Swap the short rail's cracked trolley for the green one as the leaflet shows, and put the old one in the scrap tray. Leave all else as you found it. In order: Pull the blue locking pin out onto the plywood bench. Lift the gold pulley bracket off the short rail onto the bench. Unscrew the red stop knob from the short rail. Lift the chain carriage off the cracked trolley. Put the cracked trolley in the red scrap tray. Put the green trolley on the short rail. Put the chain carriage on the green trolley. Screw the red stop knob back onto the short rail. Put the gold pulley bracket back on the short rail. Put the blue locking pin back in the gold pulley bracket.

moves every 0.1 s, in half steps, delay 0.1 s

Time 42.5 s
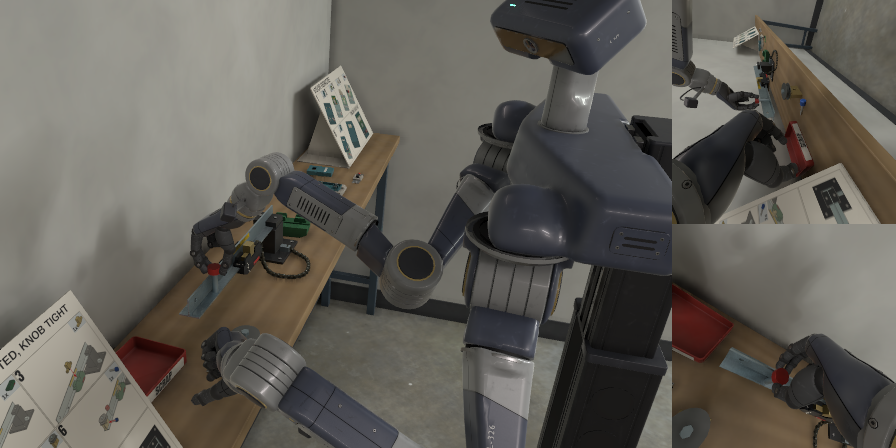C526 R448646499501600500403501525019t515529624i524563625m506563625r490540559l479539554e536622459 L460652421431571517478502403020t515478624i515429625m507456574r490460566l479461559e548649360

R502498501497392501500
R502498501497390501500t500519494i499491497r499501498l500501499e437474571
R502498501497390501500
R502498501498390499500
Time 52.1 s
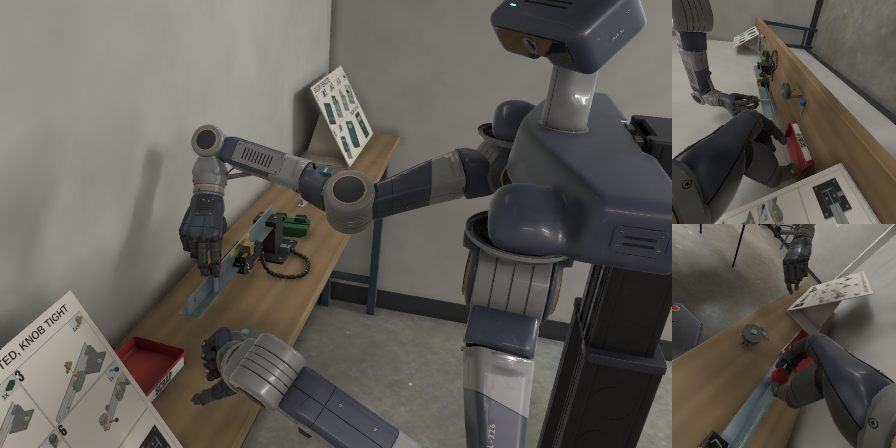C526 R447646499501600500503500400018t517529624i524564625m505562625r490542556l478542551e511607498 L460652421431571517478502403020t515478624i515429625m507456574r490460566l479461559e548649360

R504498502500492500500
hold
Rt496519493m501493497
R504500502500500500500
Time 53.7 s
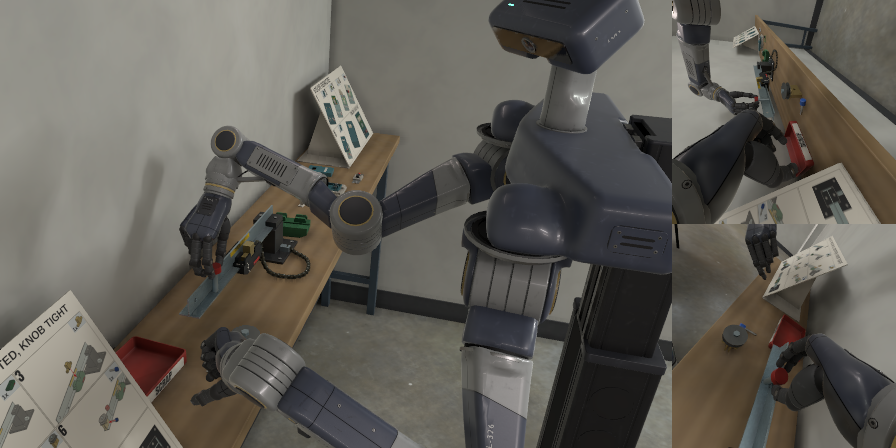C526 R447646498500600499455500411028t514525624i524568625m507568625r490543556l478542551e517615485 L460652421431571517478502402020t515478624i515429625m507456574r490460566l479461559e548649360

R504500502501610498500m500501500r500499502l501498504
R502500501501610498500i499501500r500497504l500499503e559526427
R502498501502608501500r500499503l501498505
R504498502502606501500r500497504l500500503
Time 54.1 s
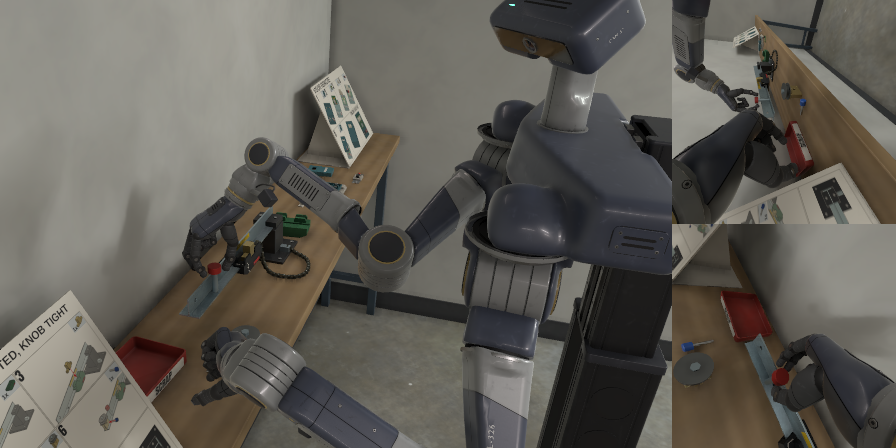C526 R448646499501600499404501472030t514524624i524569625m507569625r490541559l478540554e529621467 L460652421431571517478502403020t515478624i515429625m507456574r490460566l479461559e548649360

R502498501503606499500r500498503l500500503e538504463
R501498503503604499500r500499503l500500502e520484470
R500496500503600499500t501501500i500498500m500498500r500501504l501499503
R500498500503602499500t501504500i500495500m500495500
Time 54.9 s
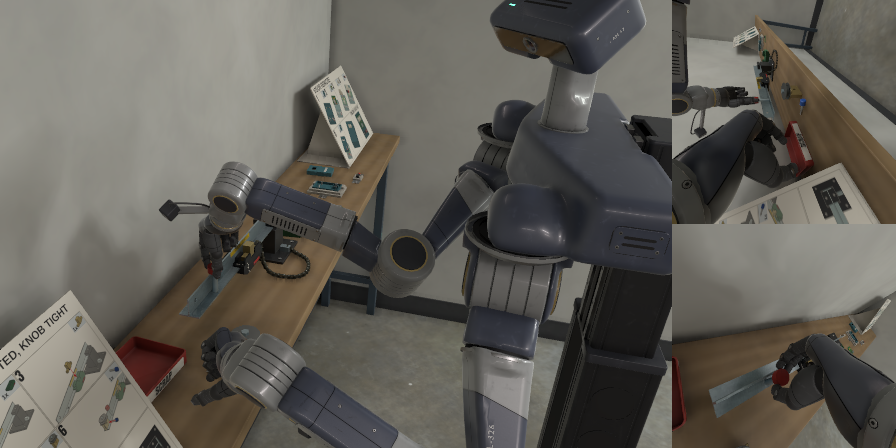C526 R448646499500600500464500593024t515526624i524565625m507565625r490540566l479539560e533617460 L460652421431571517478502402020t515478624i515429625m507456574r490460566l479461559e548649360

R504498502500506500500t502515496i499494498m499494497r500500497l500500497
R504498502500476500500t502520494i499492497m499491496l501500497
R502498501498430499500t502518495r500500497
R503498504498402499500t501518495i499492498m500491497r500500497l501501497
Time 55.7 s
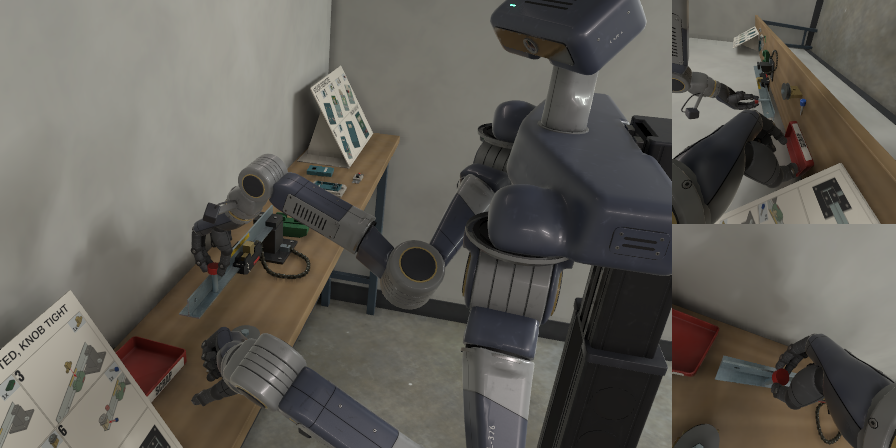C526 R448646498500600499411501545019t516529624i524562625m506563625r490540560l479540555e537622458 L460652421431571517478502403020t515478624i515429625m507456574r490460566l479461559e548649360

R503498504500396500500t499518494r500501498l500500498
R503498504497392501500
R501498503497390501500e438474569
R501498503497390501500r499501499l500501499
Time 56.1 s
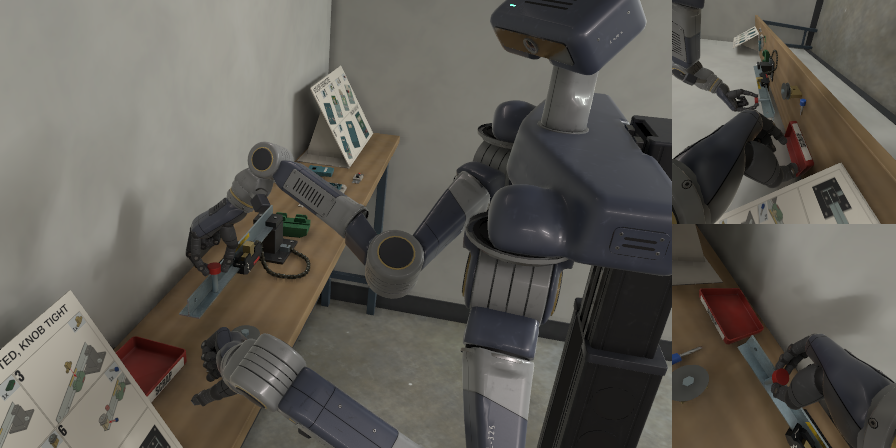C526 R448646498501600500404501470019t516529624i524562625m506563625r491540558l479540552e529621467 L460652421431571517478502403020t515478624i515429625m507456574r490460566l479461559e548649360

R501498503498390499500
R501498503498392499500e448458590
R501498503498400499500t498518494r500501499l500501499
R501498503498408499500
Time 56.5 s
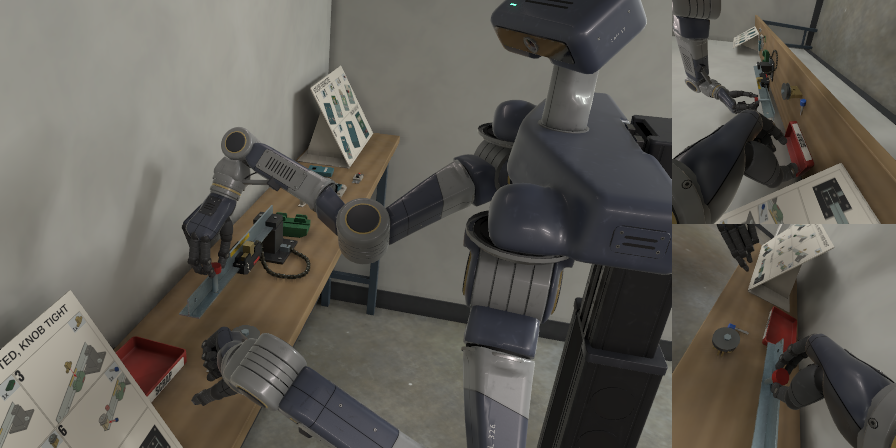C526 R448646498501600500456501410019t516529624i524563625m506563625r490541557l479541552e517614484 L460652421431571517478502403020t515478624i515429625m507456574r490460566l479461559e548649360

R501498503497426501500
R503498504499450502500
R503498504500472500500
Rt496517495i498491497r500501499
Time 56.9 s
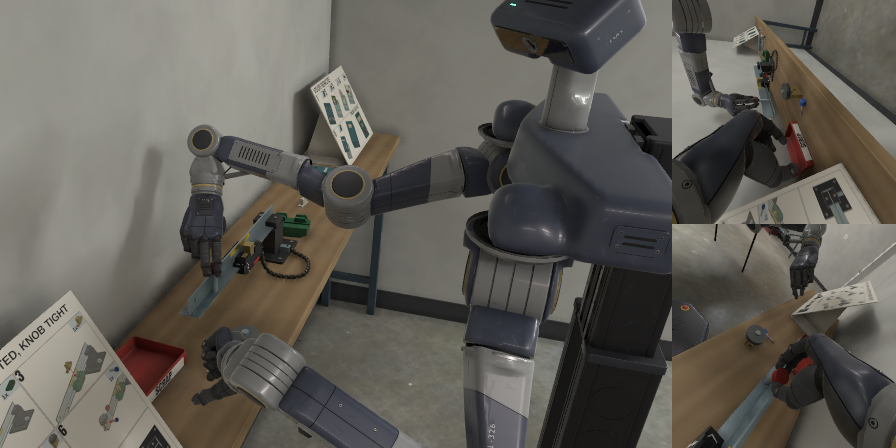C526 R448646499500600500509500400019t516529624i524563625m506563625r490542556l478542551e511606499 L460652421431571517478502403020t515478624i515429625m507456574r490460566l479461559e548649360

hold
hold
R502500501500500500500
hold
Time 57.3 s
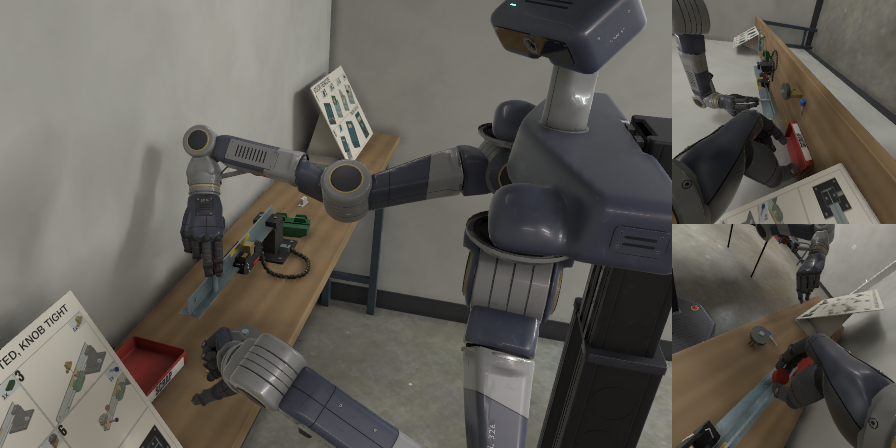C526 R448646499500600500514500401019t515529624i524563625m506563625r490543556l478542551e511604501 L460652421431571517478502403020t515478624i515429625m507456574r490460566l479461559e548649360

hold
hold
R501498503501506498500t497512497i499493498m500494498
R501498503501518498500t499503499i500498499m500498499
R499498502500544500500t500499500i500501500m500501500
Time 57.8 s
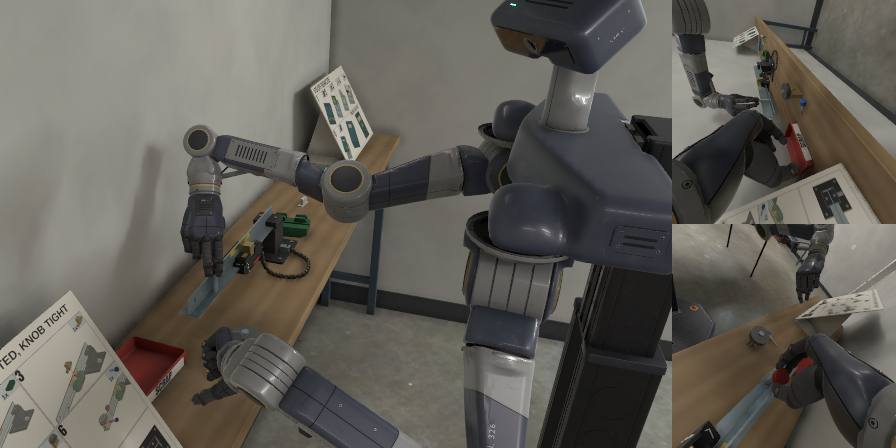C526 R448646499500600500513500401019t515529624i524563625m506563625r490543556l478542551e511605501 L460652421431571517478502403020t515478624i515429625m507456574r490460566l479461559e548649360

R502498501500568500500t500498500i500502500m500502500
R504500502501584498500t500497500i499503500m500504500
R504500500501596498500t500497500i499503500m500504500e538540416
R504500500501606498500t501497500
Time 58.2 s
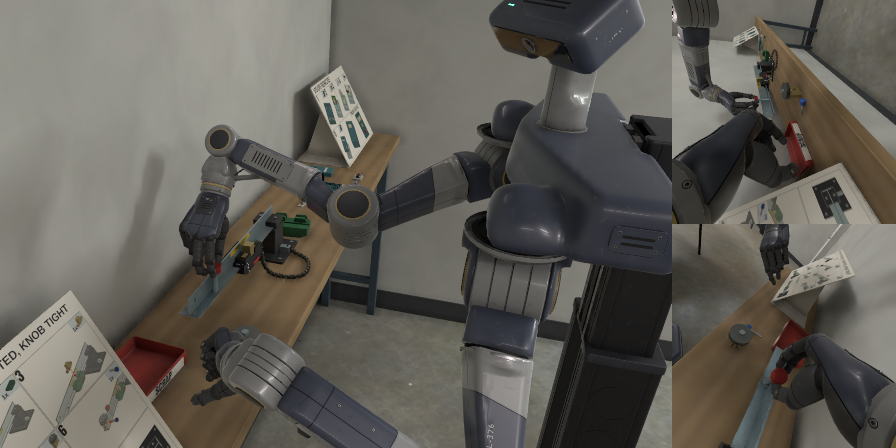C526 R447646499500600500468500405025t515526624i524566625m506566625r490543556l478542551e515613488 L460652421431571517478502403020t515478624i515429625m507456574r490460566l479461559e548649360

R506500501501608498500m500502500r500500501e554532416
R505498503501610498500t500499500i500501500r500499502l500499502
R504500502501610498500r500499503l500499503
R502500501503608499500m500501500r500498507l501497504e556520442
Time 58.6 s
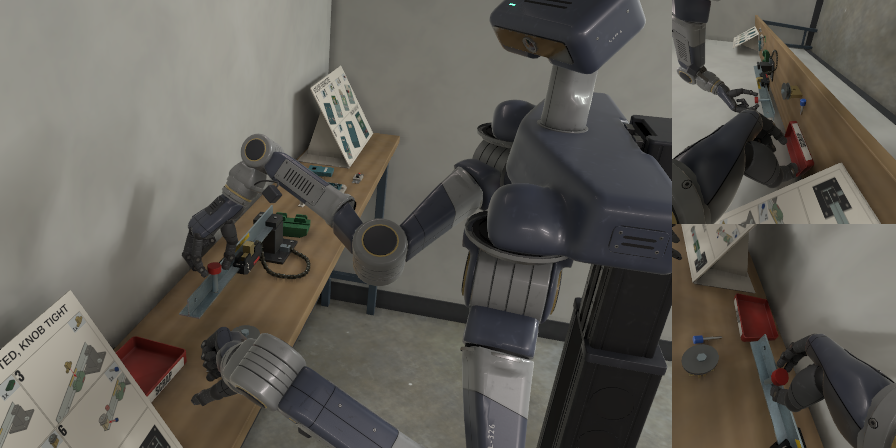C526 R448646499501600499409500458030t516524624i523569625m506569625r490542556l478541551e527620470 L460651421431571517478502403020t515478624i515429625m507456574r490460566l479461559e548649360

R502498501502606501500l501499505
R503498499502606501500r500499503
R502500501503604499500r500500502l500500503e517484473
R500498500503600499500t500504500i501496500m500496500r500500503l500500503
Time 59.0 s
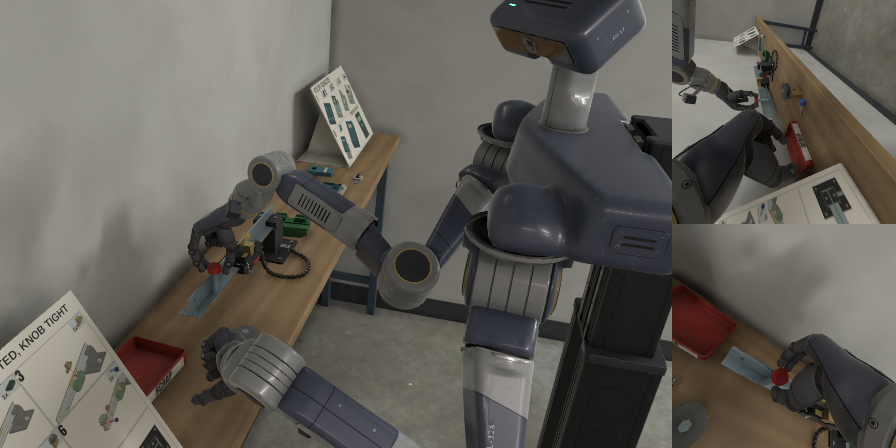C526 R448646499500600499407500537031t515524624i523569625m506570625r490540563l479539557e537624460 L460652421431571517478502403020t515478624i515429625m507456574r490460566l479461559e548649360

R500498500503600499500i501495500
R502498501503600499500t500504500i500495500m500495500
R501496503502568501500t500504500i500496500m500495500
R503496504500530500500t500502500i499499500m500499500
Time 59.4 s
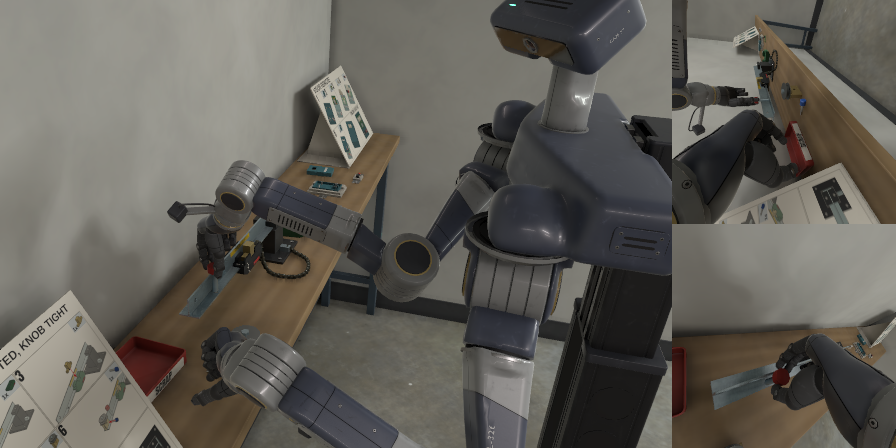C526 R448646498499600500463500593023t515527624i524564625m506565625r490540566l479539560e532617461 L460652421431571517478502403020t515478624i515429625m507456574r490460566l479461559e548649360

R504498502500512500500t501510497i499496498m500497498r500500498l500500498
R504500502500502500500t502518495i499493498m500494497r500500497
R502500501498462499500t502519494i499492497m500493497l501500497e518510487
R502500501498418499500t502519494i499490497m500492497r500500497
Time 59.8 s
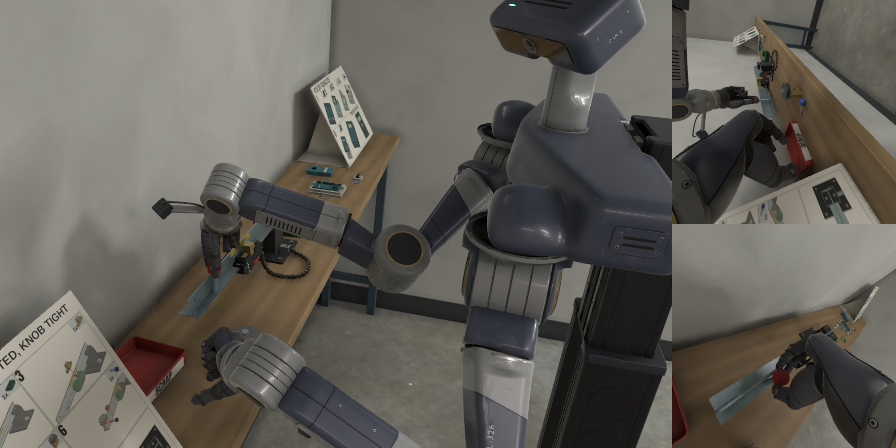C526 R448646498500600500467500594020t515529624i524563625m506564624r490540564l479539558e533617460 L460652421431571517478502403020t515478624i515429625m507456574r490460566l479461559e548649360

R503498504500400500500r500500497l501501498
R503498504500400500500l500500498
R501498503500400500500r500500497l500500498
R501498503499400502500l500500498
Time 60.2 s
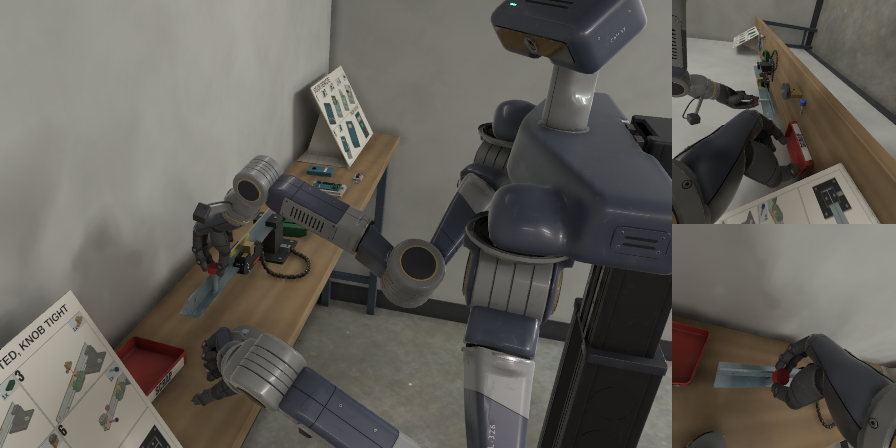C526 R448646498501600499418501557019t516529624i524562625m507563624r490540561l479540555e537621458 L460652421431571517478502403020t515478624i515429625m507456574r490460566l479461559e548649360

R503498504499398502500
R503498504499396502500r499501498l500501498
R501498503499392502500
R501498503498390499500
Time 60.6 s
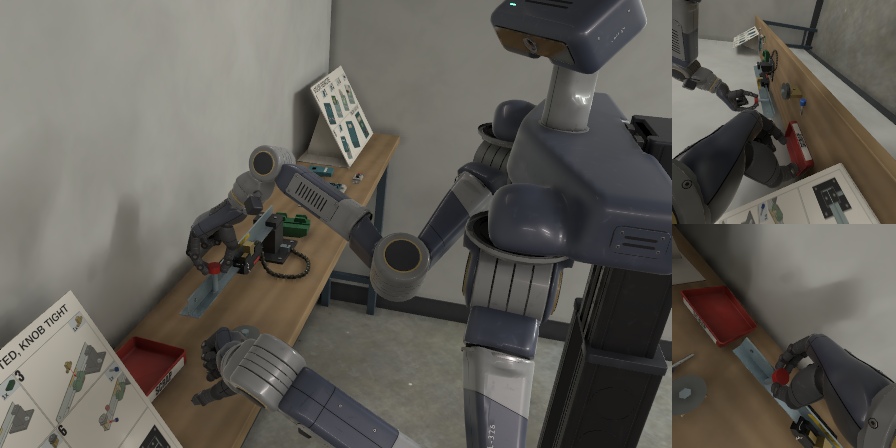C526 R448646498500600500403500475019t517529624i524562625m507563624r490541558l479541553e528620468 L460652421431571517478502403020t515478624i515429625m507456574r490460566l479461559e548649360

R501498503498390499500t499519494r500501498l500501498e436466582
R501498503497390501500
R501498503497394501500
R501498503498402499500r500502499
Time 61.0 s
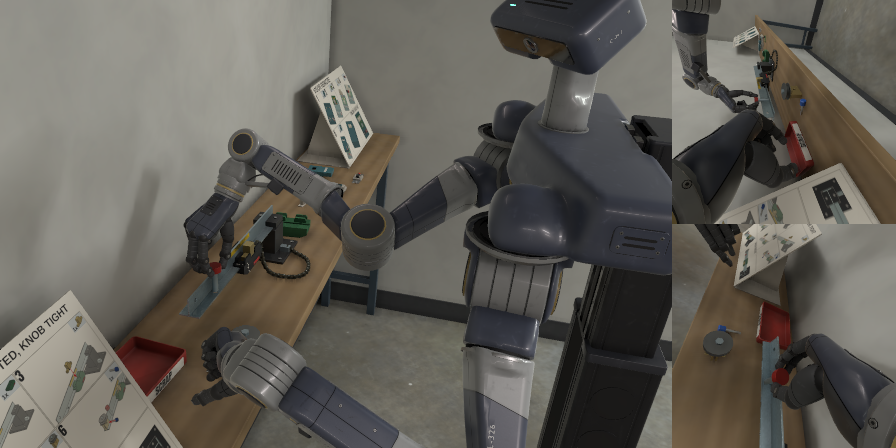C526 R448646498500600500444500417019t517529624i524562625m507563624r490542556l478542551e518615481 L460652421431571517478502403020t515478624i515429625m507456574r490460566l479461559e548649360

R501498503498412499500
R501498503500434500500
R503498504500456500500
R503498504500478500500
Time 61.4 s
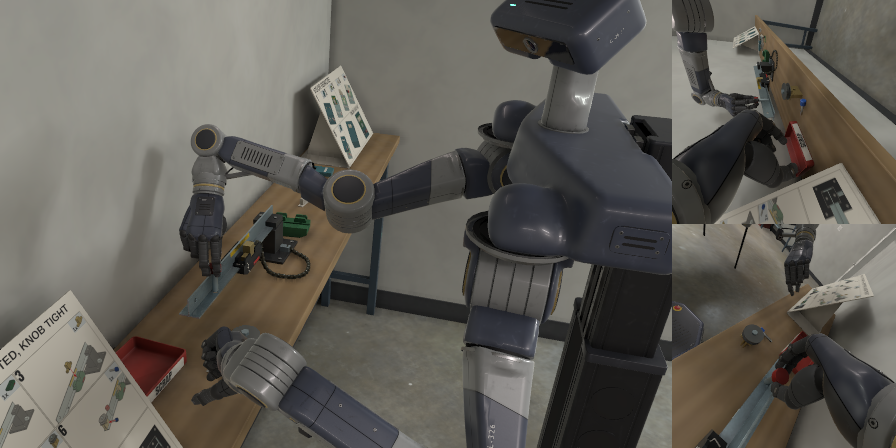C526 R448646498500600500504500400019t517529624i524563625m507563624r490543555l478542551e511607498 L460652421431571517478502403020t515478624i515429625m507456574r490460566l479461559e548649360

Rt497518494m499493498
hold
hold
R502500501500500500500
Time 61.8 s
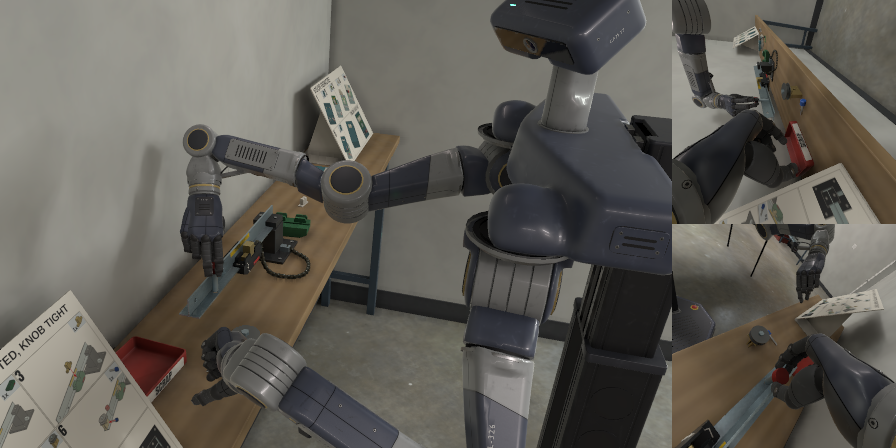C526 R448646499500600500514500401019t517529624i524563625m506563625r490543555l478542551e511605501 L460652421431571517478502403020t515478624i515429625m507456574r490460566l479461559e548649360

hold
hold
hold
R502498501501506498500t498514496i498492498m500494498
R501498503501516498500t499505498i499497499m500498499
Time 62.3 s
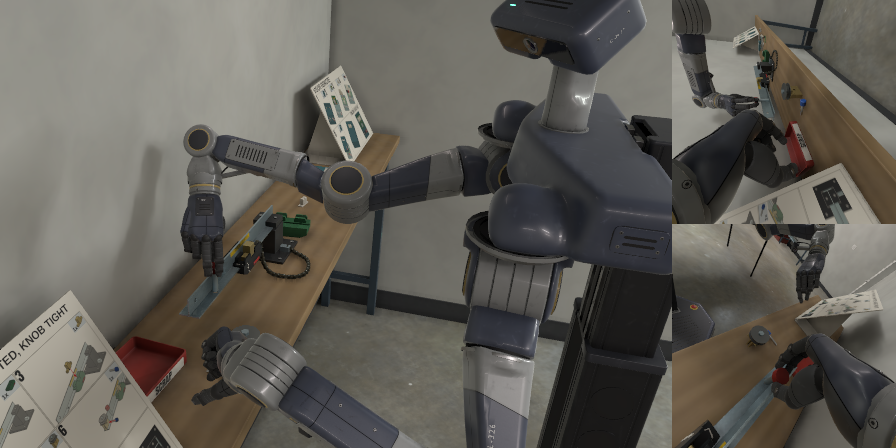C526 R448646499500600500512500401019t516529624i524563625m506563625r490543555l478542551e511605501 L460652421431571517478502403020t515478624i515429625m507456574r490460566l479461559e548649360

R501498503501542498500t500499500i500501500m500501500
R502498501501568498500t500498500i500502500m500502500
R502500501501584498500t500497500i500502500m500503500
R504500500501598498500t500497500i500503500m500504500e538542416
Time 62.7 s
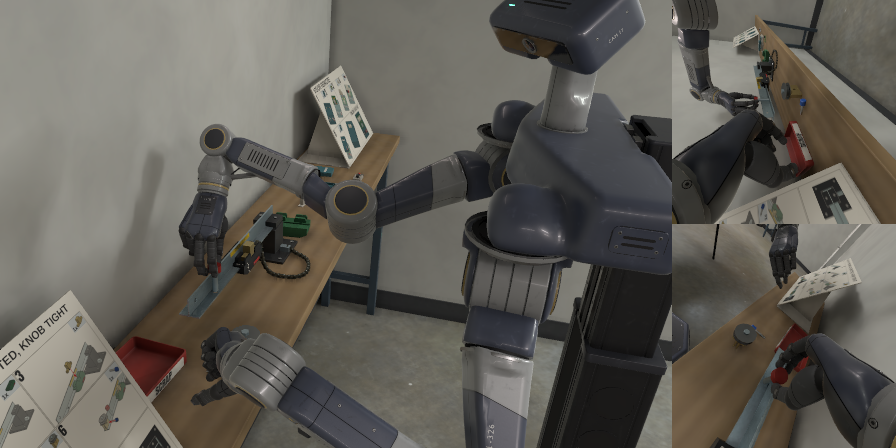C526 R447646499500600500476500403023t516527624i525566625m506565625r490543555l478542551e513611493 L460652421431571517478502402020t515478624i515429625m507456574r490460566l479461559e548649360

R506500501500606500500t501497500
R506500501500608500500
R504498500501610498500t500499500m500501500r500499501l500500501e558528422
R504498502501610498500i499501500m500501500r500498504l500499504
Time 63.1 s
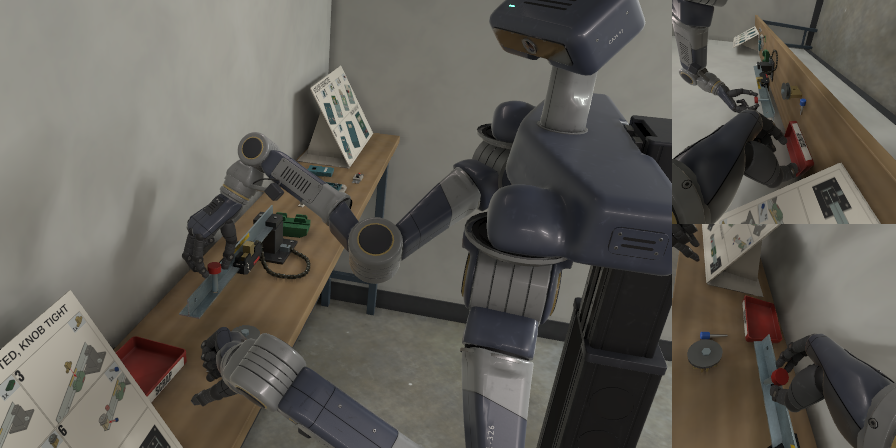C526 R447646499500600499414500449029t517524624i525568626m506568625r490543555l478542551e523620475 L460652421431571517478502402020t515478624i515429625m507456574r490460566l479461559e548649360

R504500502503608499500t499500500r500497505l501497504
R502500501503606499500r500498506l500499504e547510455
R502500501503606499500
R500498500502604501500l500500502e516486474
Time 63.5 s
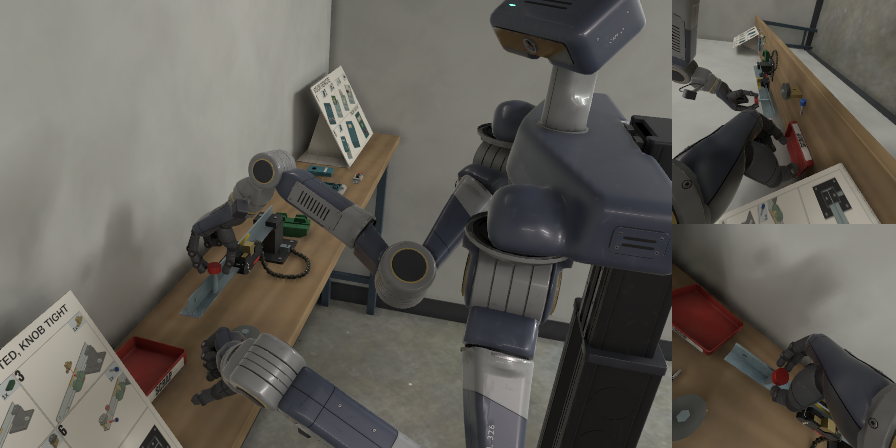C526 R448646499500600499404501527030t516524624i524569626m506569625r490540561l478540555e535624462 L460652421431571517478502403020t515478624i515429625m507456574r490460566l479461559e548649360

R500498500502602501500t499503501i500495500m500497501r500500504l501499504
R501498498501602498500t499504501m500496501
R502498501503598499500i500494500m500495500
R503496504503568499500t500506500i500496500m500495500
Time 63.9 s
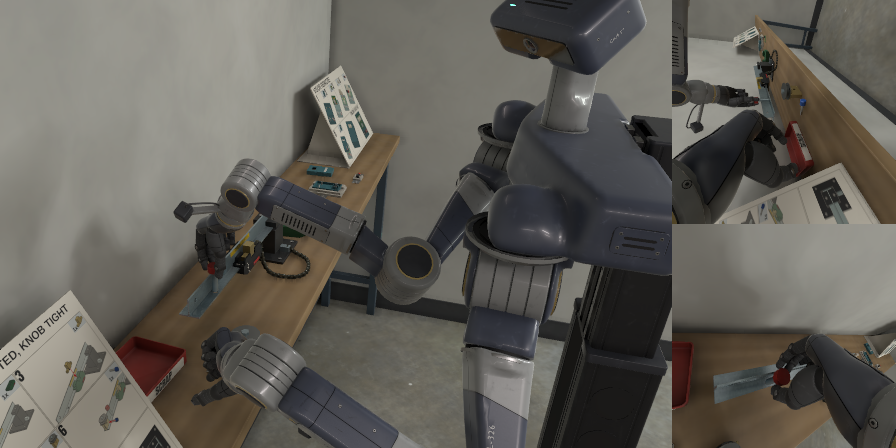C526 R448646498500600499450501586024t515526625i524565626m506566626r490540566l479539559e535621459 L460652421431571517478502403020t515478624i515429625m507456574r490460566l479461559e548649360

R503496504502530501500t501507498i499496499m500496498e480478508
R503498504500510500500t502515496i499494498m500494497r500500497l500500498
R504498502t503521493i499492497m500492496l501500497
R504498502498464499500r500500497
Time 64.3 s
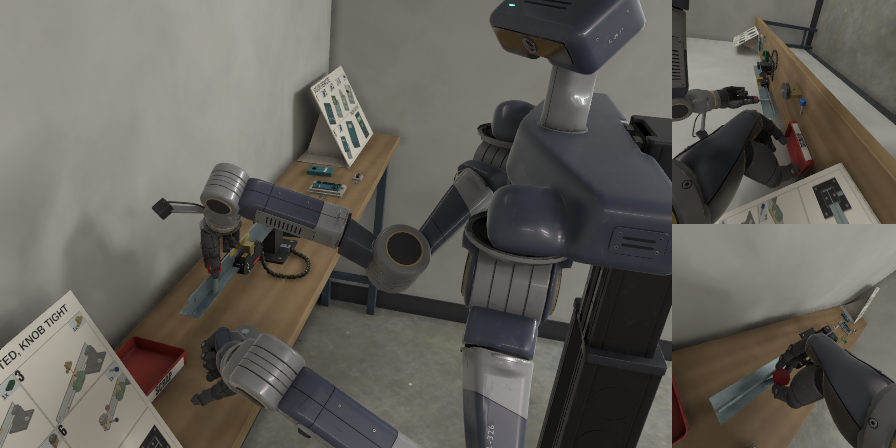C526 R448646498500600500471500596020t515528625i524562625m506564625r490540565l479539558e531616461 L460652421431571517478502403020t515478624i515429625m507456574r490460566l479461559e548649360

R502498501498418499500t502521493i498491497m500491497r500500497l501501497
R503498504500400500500r500500497
R503498504501400503500r500500497l500500498
R503498504499398502500r500500497l500500498
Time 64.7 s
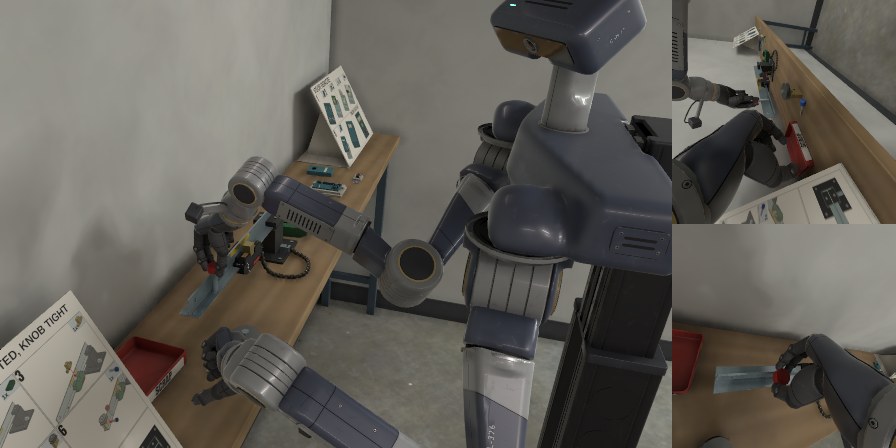C526 R448646498500600499423501564019t516529624i523562625m506563625r490540561l479540555e537621459 L460652421431571517478502403020t515478624i515429625m507456574r490460566l479461559e548649360

R503498504500396500500
R501498503500396500500i499490497r500501497l500501498
R501498503499394502500
R501498503497390501500
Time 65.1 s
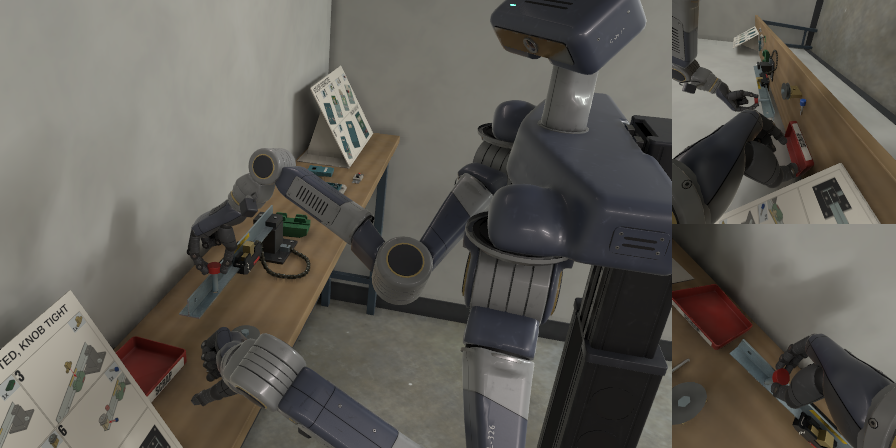C526 R448646498501600500400501493019t516529624i524562625m506563625r490540558l479540553e534623463 L460652421431571517478502403020t515478624i515429625m507456574r490460566l479461559e548649360

R501498503498390499500t499521493r499501499l500501499e437470571
R501498503498390499500
R501496503497390501500
R501496503497396501500i498491497r500502499e449458591
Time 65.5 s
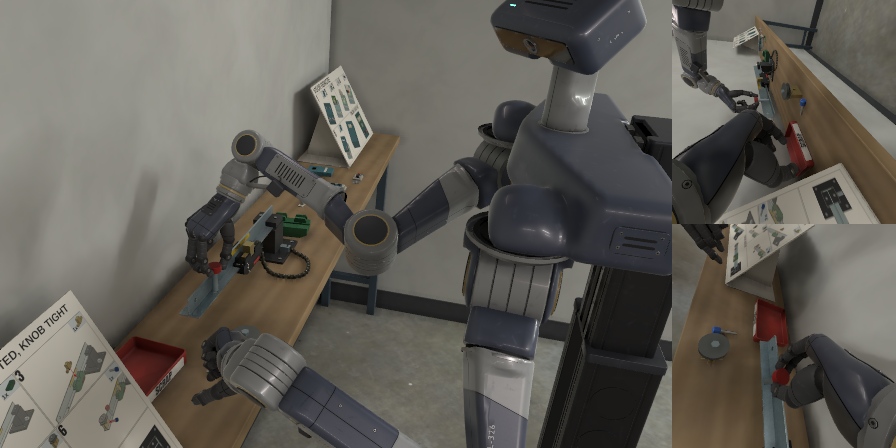C526 R448646498500600501437501422019t517529624i524562625m506563625r490541557l478541551e521618477 L460652421431571517478502403020t515478624i515429625m507456574r490460566l479461559e548649360

R501496503498402499500
R501494503498414499500
R504490502498436499500
R505488503500458500500
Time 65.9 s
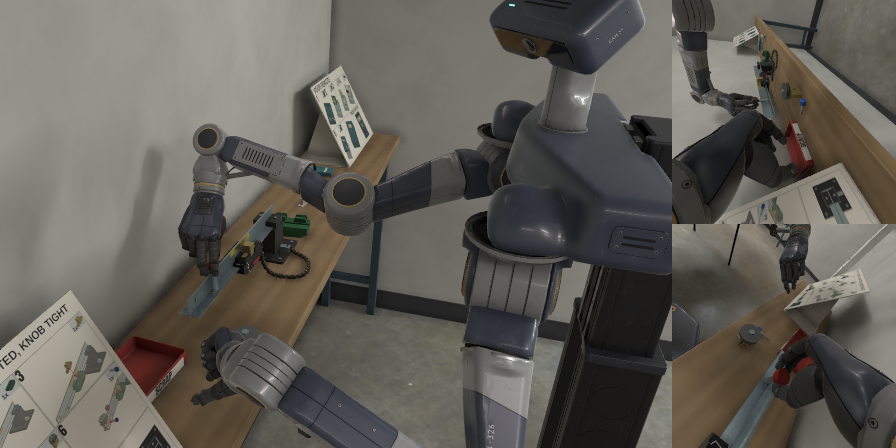C526 R447645499500600500505500400019t515529624i524562625m506564626r490543556l478541551e511606499 L459652421431571517478502402020t515478624i515429625m507456574r490460566l479461559e548649360

R506490501500480500500
hold
hold
hold
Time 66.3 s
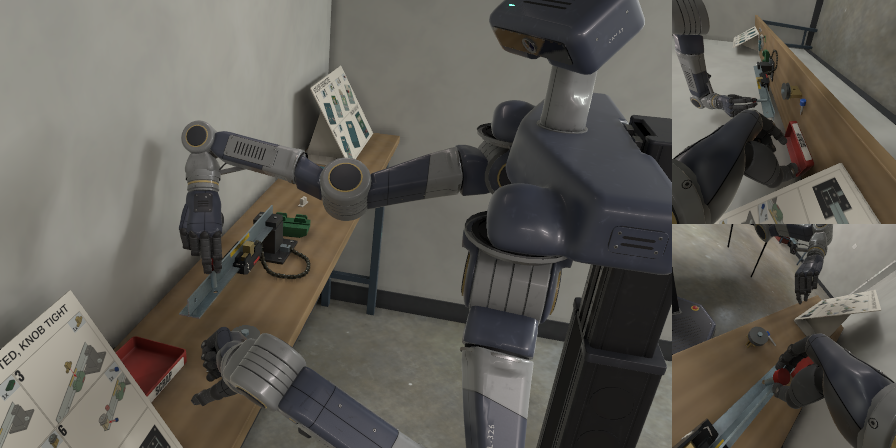C526 R447644499500600500514500401019t514529624i524562625m506564626r490543556l478541551e510604501 L460652421431571517478502403020t515478624i515429625m507456574r490460566l479461559e548649360

R504470502 L505470537
R505442503 L510440571
R509434509500502500500 L512434588499500497500
R511444517499504502500e497468496 L510446587
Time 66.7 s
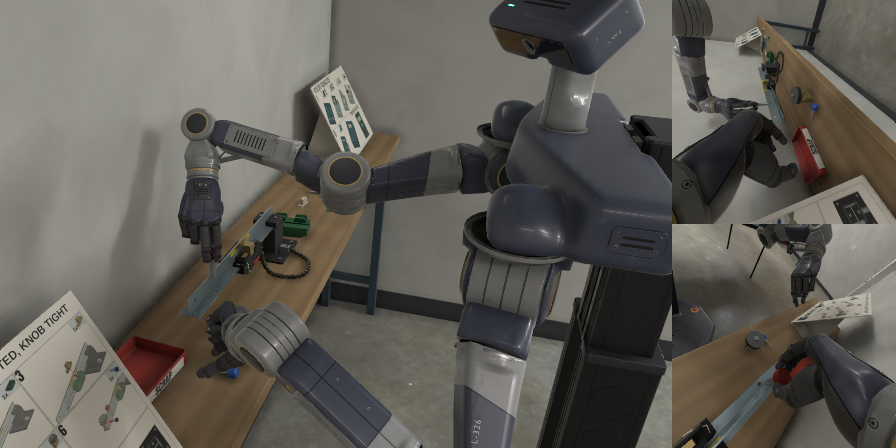C526 R447636499500600500514500401019t514529624i524562625m506564626r490543556l478541551e510601501 L461644431432571517478502402020t515478624i515429625m507456574r490460566l479461559e542647359

R515462524499506502500e499460481 L505464571499500497500
R517482527499508502500e501456473 L503482549500500496500
R521490529500508500500 L503490538500500496500
R521492529502508501500 L503490538499500497500
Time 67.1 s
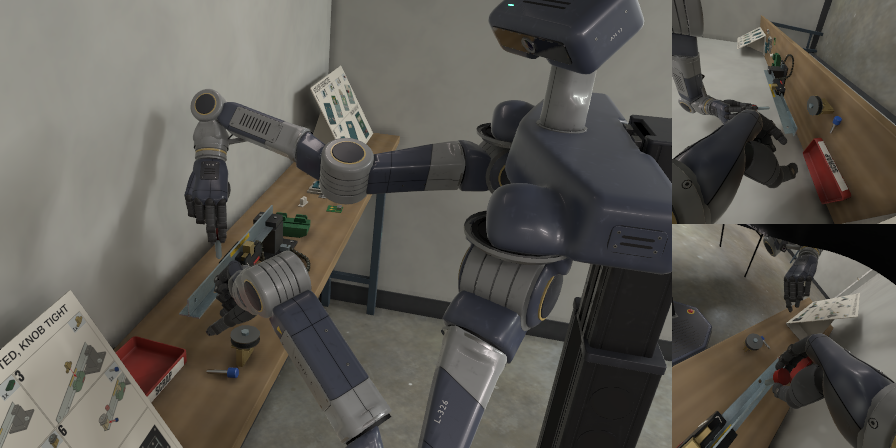C526 R450630504499600499508499400019t514529624i524562625m506564626r490543556l478541551e510593497 L461637445434574516478502402020t515478624i515429625m507456574r490460566l479461559e526640360

R522494530502508501500t502520494m499490496 L503490540497500496500
R531492548501512503500e505444487 L502492560498502492500e439470524
R544490575500518504500e505440496 L500492589496502486500e417460544
R552492589500522504500e502458508 L500492606495502484500e410456563
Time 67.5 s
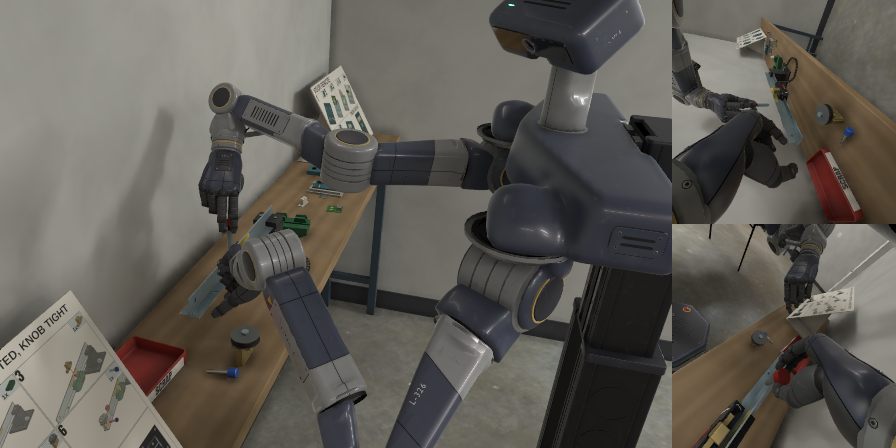C526 R455628513497600500500500400019t514530624i524562625m505564626r490543556l478541551e511586494 L461636456439577515478502403020t515478624i515429625m507456574r490460566l479461559e516636364

R556494595500526504500e501468519 L500490611495500484500
R556494595500526504500e498476529 L500490611497500485500
R555492593500526504500e499468540 L501492609497502485500
R553492592500524504500e504454548 L500492606497502485500
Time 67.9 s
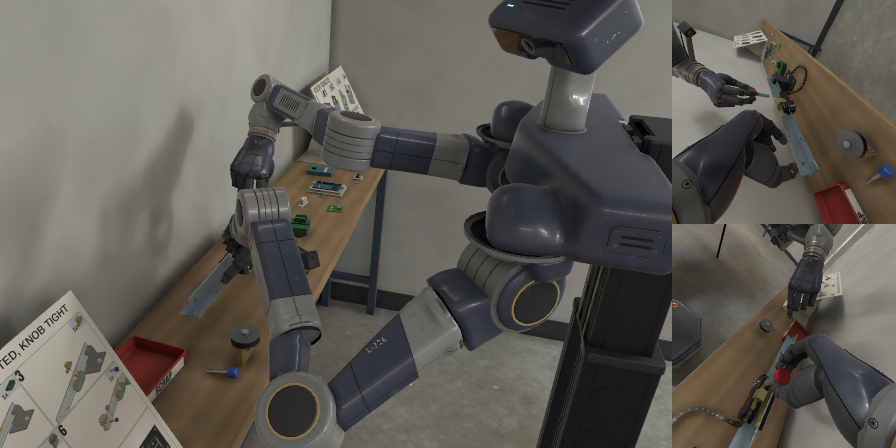C526 R466627533493600500481499402019t514530624i524562625m505564626r490543556l478541551e511579496 L461634480449585513477501403020t515478624i515429625m507456574r490460566l479461559e498626380

R553492592500524504500e508448557 L500492606495502484500
R553492592500524504500e509460559 L498492606497502485500
R554494590499524506500e506480560 L500496606497502485500
R554494590499526506500 L498502601497500489500
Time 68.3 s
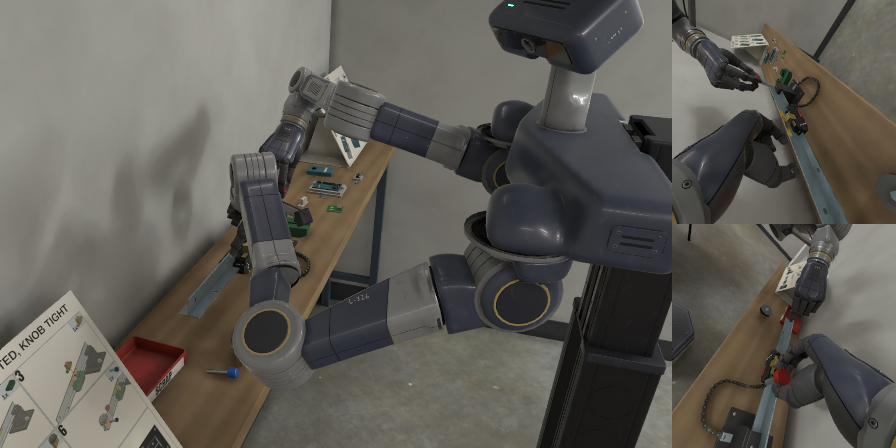C526 R477626554489599501463497407019t514530624i524562625m505564626r490543556l478541551e512568508 L461633503460591510476500403020t515478624i515429625m507456574r490460566l479461559e488616402

R552492589500526504500 L498510592498500492500
R552494585500524504500 L498522580498500495500
R548494580500522504500e513500566 L498532572
R541494567501520503500e515496558 L498534563
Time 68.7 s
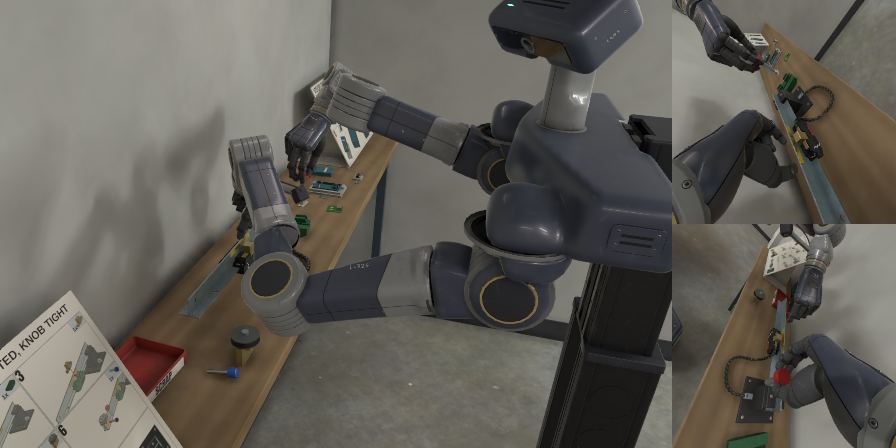C526 R488625573485599502447494416019t514530624i524562625m505564626r490543556l478541551e514568521 L460637523467594507476499403020t515478624i515429625m507456574r490460566l479461559e488611422

R534494552501516503500 L498532551502500501500
R524494536501510503500 L498524533
R516496522502506501500 L500516518
R509498509 L501508507
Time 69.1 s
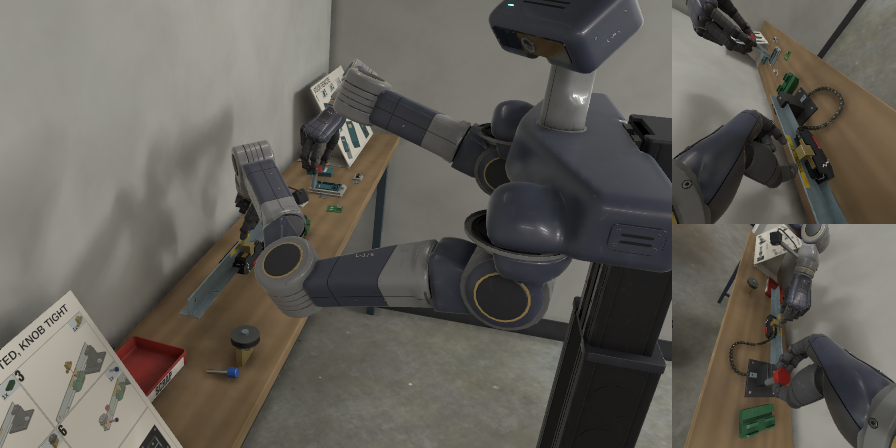C526 R495624585484599504438493422019t514530624i524562625m505564626r490543556l478541551e517568532 L460643535467594508476499403020t515478624i515429625m507456574r490460566l479461559e492611434

L499502502
hold
hold
L504498497
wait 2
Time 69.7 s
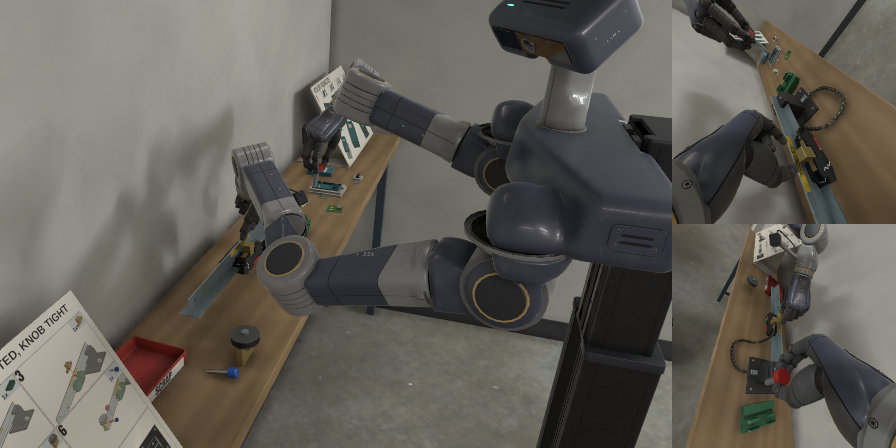C526 R495624586484599504438493422019t514530624i524562625m505564626r490543556l478541551e517568532 L460644535466594508476500403020t515478624i515429625m507456574r490460566l479461559e492611435

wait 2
R502496496
R501496494 L501498494
hold
R501498494
hold
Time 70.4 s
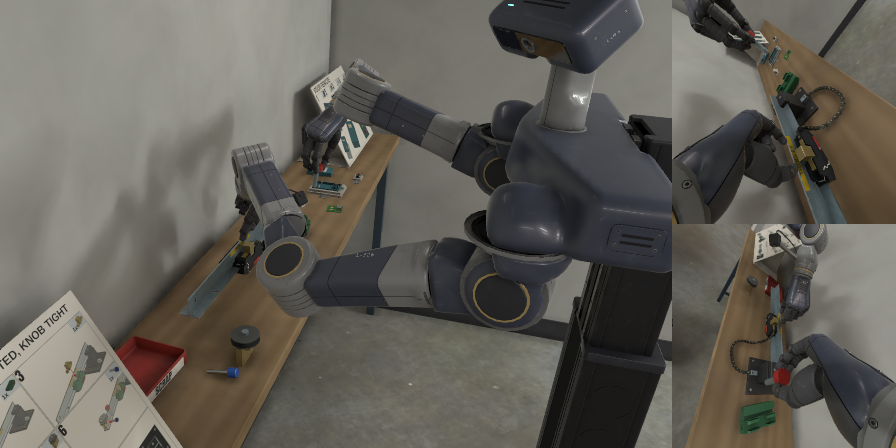C526 R495624585484599504438493422019t514530624i524562625m505564626r490543556l478541551e517568532 L460644535466594508476500403020t515478624i515429625m507456574r490460566l479461559e492611434

Rt503520494m500489495
L502500496
L502512496
L502526496501502498500
